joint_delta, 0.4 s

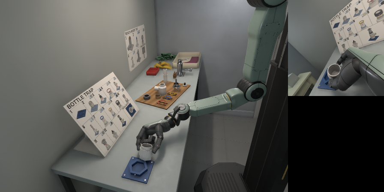R joints -6 -7 88 72 -30 -2, 571 213 53, 25 90 -36, 96 -26 0, 33, tips 20 21 149, 19 92 150, 8 53 80, -14 49 72. Torso joints 735. Base. Camera 487 779 617, 11 -88 -47, -99 -7 -10

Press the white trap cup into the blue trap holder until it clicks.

R443490560280558733485t502527495i504474494m500501496r500501496
